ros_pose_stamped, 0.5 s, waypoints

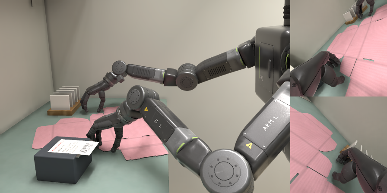R 746 -220 819, 16 8 -98, 88 45 18, 38, tips 15 21 124, 21 74 126, 4 74 125, -12 75 122, -27 77 109. L 580 116 820, 17 -4 -99, -95 24 -17, 39, tips 13 -20 124, 21 -74 126, 4 -74 125, -12 -75 122, -27 -77 109. Base. Camera 340 842 1200, 15 -95 -28, -99 -15 -1
right_pose: {position: {x: 0.7464, y: -0.2198, z: 0.8193}, orientation: {x: 0.521, y: 0.849, z: 0.075, w: 0.046}}
right_gripper: {position: 0.0380}
right_thumb: {thumb_x: 0.0148, thumb_y: 0.0210, thumb_z: 0.1240}
right_index: {index_x: 0.0210, index_y: 0.0739, index_z: 0.1256}
right_middle: {middle_x: 0.0040, middle_y: 0.0742, middle_z: 0.1254}
right_ring: {ring_x: -0.0124, ring_y: 0.0750, ring_z: 0.1217}
right_little: {little_x: -0.0274, little_y: 0.0772, little_z: 0.1095}
left_pose: {position: {x: 0.5799, y: 0.1165, z: 0.8197}, orientation: {x: -0.611, y: 0.787, z: -0.068, w: 0.052}}
left_gripper: {position: 0.0389}
left_thumb: {thumb_x: 0.0132, thumb_y: -0.0201, thumb_z: 0.1245}
left_index: {index_x: 0.0210, index_y: -0.0739, index_z: 0.1256}
left_middle: {middle_x: 0.0041, middle_y: -0.0740, middle_z: 0.1254}
left_ring: {ring_x: -0.0124, ring_y: -0.0751, ring_z: 0.1217}
left_little: {little_x: -0.0273, little_y: -0.0772, little_z: 0.1091}
base: {forward: 0.0000, left: 0.0000, turn_left: 0.000}

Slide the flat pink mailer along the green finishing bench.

right_pose: {position: {x: 0.7368, y: -0.2184, z: 0.8182}, orientation: {x: 0.521, y: 0.849, z: 0.076, w: 0.045}}
right_gripper: {position: 0.0434}
right_thumb: {thumb_x: 0.0164, thumb_y: 0.0156, thumb_z: 0.1252}
right_index: {index_x: 0.0210, index_y: 0.0741, index_z: 0.1256}
right_middle: {middle_x: 0.0041, middle_y: 0.0734, middle_z: 0.1250}
right_ring: {ring_x: -0.0124, ring_y: 0.0748, ring_z: 0.1217}
right_little: {little_x: -0.0273, little_y: 0.0771, little_z: 0.1095}
left_pose: {position: {x: 0.5739, y: 0.1073, z: 0.8177}, orientation: {x: -0.611, y: 0.787, z: -0.068, w: 0.052}}
left_gripper: {position: 0.0425}
left_thumb: {thumb_x: 0.0182, thumb_y: -0.0164, thumb_z: 0.1245}
left_index: {index_x: 0.0210, index_y: -0.0741, index_z: 0.1257}
left_middle: {middle_x: 0.0041, middle_y: -0.0733, middle_z: 0.1250}
left_ring: {ring_x: -0.0124, ring_y: -0.0750, ring_z: 0.1216}
left_little: {little_x: -0.0272, little_y: -0.0764, little_z: 0.1091}
base: {forward: 0.0000, left: -0.0001, turn_left: 0.000}
